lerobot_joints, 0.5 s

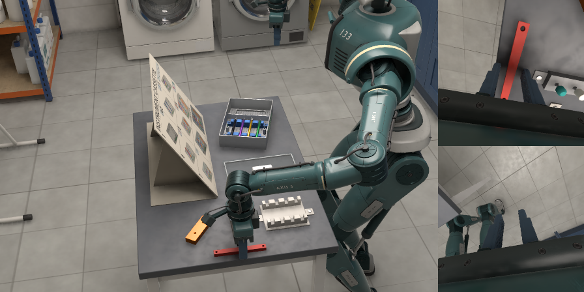R joints 106 97 -102 131 -89 95 43, 293 -387 951, -1 0 -100, -14 -99 0, 26. L joints 59 77 -70 82 84 -78 13, 422 529 833, 0 1 -100, 15 -99 -1, 36. Torso joints 369. Base. Camera 385 1587 1968, 6 -79 -60, -100 -3 -5
{"right_j1.pos": 105.9, "right_j2.pos": 96.6, "right_j3.pos": -101.5, "right_j4.pos": 130.8, "right_j5.pos": -88.6, "right_j6.pos": 94.7, "right_j7.pos": 42.6, "right_grip.pos": 24, "left_j1.pos": 58.5, "left_j2.pos": 77.0, "left_j3.pos": -70.3, "left_j4.pos": 81.6, "left_j5.pos": 84.2, "left_j6.pos": -78.4, "left_j7.pos": 13.0, "left_grip.pos": 33, "t1.pos": 369.4, "forward.pos": 0.0, "left.pos": 0.0, "turn_left.pos": 0.0}

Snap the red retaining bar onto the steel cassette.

{"right_j1.pos": 105.9, "right_j2.pos": 96.6, "right_j3.pos": -101.5, "right_j4.pos": 130.8, "right_j5.pos": -88.6, "right_j6.pos": 94.7, "right_j7.pos": 42.6, "right_grip.pos": 24, "left_j1.pos": 58.5, "left_j2.pos": 76.9, "left_j3.pos": -70.3, "left_j4.pos": 81.4, "left_j5.pos": 84.2, "left_j6.pos": -78.4, "left_j7.pos": 12.8, "left_grip.pos": 0, "t1.pos": 369.4, "forward.pos": 0.1, "left.pos": 0.1, "turn_left.pos": 0.0}
